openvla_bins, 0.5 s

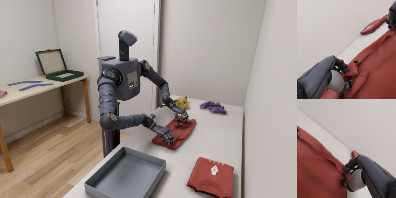R 131 281 1255, 36 92 17, 84 -24 -49, 24, tips 15 27 124, 21 67 125, 4 66 125, -13 66 122, -27 69 109. L 260 182 1486, 28 96 8, -68 13 72, 28, tips 15 -25 124, 21 -68 125, 4 -68 126, -13 -68 122, -28 -71 109. Base. Camera 742, 2 -93 -36

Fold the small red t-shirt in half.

125 124 128 131 127 132 91 128 127 128 128 129 128 128 129 128 128 129 128 128 128 128 125 125 129 131 127 130 90 128 128 128 128 128 128 128 128 128 128 128 128 128 128 128 128 128 128
